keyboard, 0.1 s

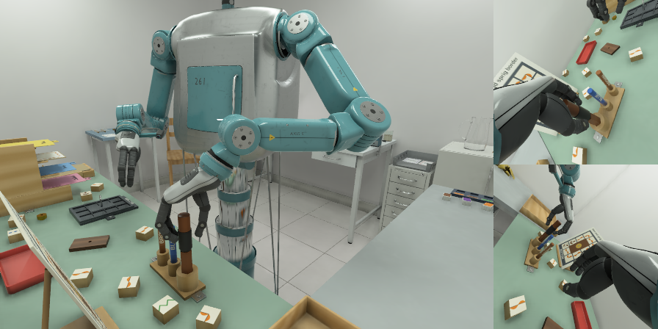R -298 245 665, 0 93 -36, 27 -34 -90, 28, tips 15 25 125, 21 68 125, 4 69 125. L -117 286 490, 1 100 0, 97 -1 25, 31, tips 15 -23 124, 24 -70 125, 7 -70 126. Base. Camera 417, 0 28 96, 100 -1 0

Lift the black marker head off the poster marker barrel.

R> x1 L> e11 x1
